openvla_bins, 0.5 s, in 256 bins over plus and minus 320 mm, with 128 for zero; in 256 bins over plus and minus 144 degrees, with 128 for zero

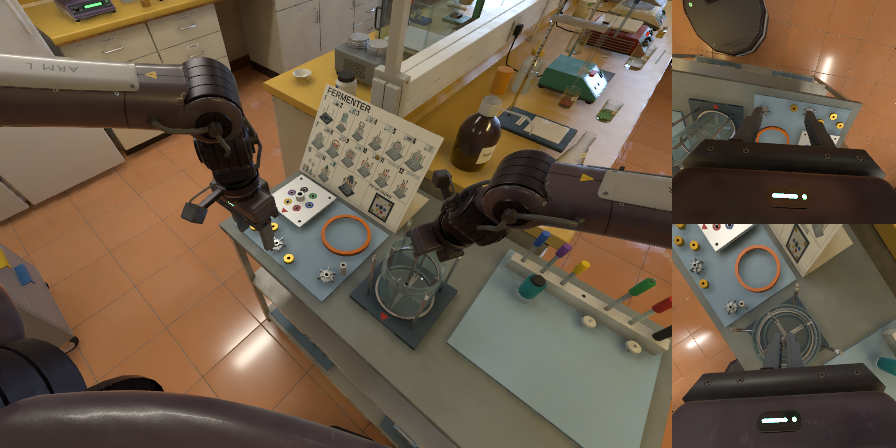R 174 43 634, -14 26 96, 95 -25 20, 7. L -155 19 598, 0 63 78, -79 -48 39, 61. Base. Camera 750, 0 -63 -78

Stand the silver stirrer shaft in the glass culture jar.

128 130 132 128 128 128 0 128 128 128 128 128 128 140 128 128 128
